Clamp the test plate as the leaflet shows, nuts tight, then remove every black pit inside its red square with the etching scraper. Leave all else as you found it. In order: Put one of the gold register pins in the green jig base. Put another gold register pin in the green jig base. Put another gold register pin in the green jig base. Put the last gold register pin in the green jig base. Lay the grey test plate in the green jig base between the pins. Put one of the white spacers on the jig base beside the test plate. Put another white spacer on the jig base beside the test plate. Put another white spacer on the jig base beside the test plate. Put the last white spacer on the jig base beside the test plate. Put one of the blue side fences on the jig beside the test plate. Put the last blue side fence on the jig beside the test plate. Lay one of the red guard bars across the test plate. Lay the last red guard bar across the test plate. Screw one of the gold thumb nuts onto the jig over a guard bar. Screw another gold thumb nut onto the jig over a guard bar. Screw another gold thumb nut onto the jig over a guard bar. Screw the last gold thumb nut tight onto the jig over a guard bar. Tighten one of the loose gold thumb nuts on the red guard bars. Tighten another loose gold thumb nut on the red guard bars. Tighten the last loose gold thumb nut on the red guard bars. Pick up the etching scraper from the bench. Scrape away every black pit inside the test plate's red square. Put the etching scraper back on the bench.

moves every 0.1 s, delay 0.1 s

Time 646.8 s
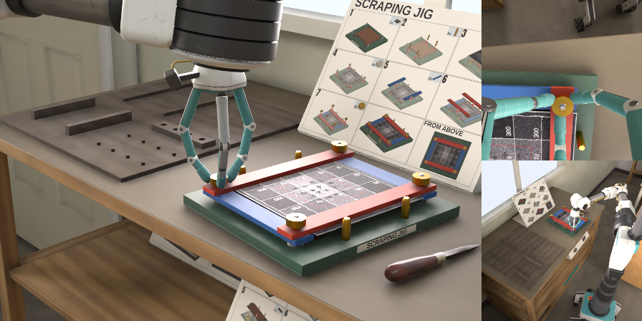C521 R491614525500600500499500600021t500484698i516509698m485506699e494533434

R497497502500550500500
R497497502500550500500
R497497502501550500500e500494498
R497497502501549500500
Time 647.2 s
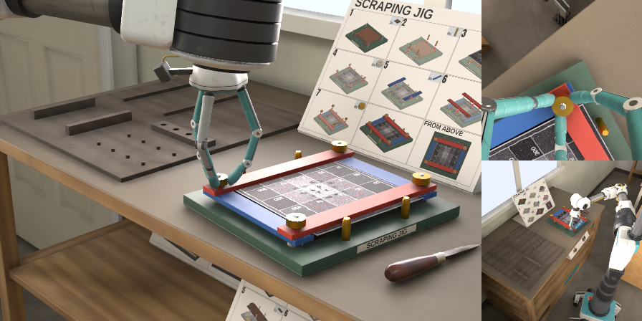C521 R491614525500600499552501586021t500484698i517508698m485507699e494533434

R498497502501549500500
R498497502500549500500
R498497503500550500500
R498497503500550499500i477494492m517487492
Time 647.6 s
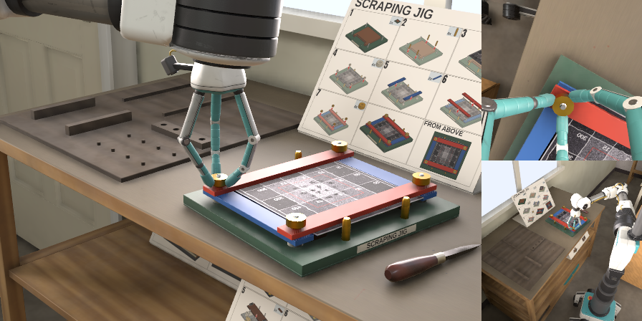C521 R491614525500600499588501547021t500484698i518506698m487509699e494532434

R498497503501550499500i477496493m516485492
R499497503501548499500
R499497503501540500500t500513496i476497493m516484492
R500497502501530500500
